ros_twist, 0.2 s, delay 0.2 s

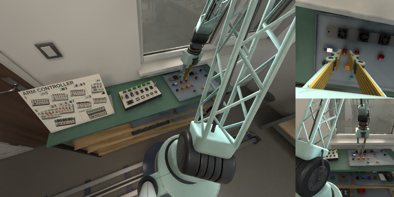R 570 -315 892, 0 0 -100, 4 -100 0, 27. Base. Camera 48 188 1495, 55 -18 -82, -31 -95 0

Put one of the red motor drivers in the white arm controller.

twist: {linear: {x: 0.000, y: 0.000, z: -0.052}, angular: {x: 0.00, y: 0.00, z: 0.00}}
gripper: {position: 0.027}
cmd_vel: {linear: {x: 0.000, y: 0.000}, angular: {z: 0.00}}
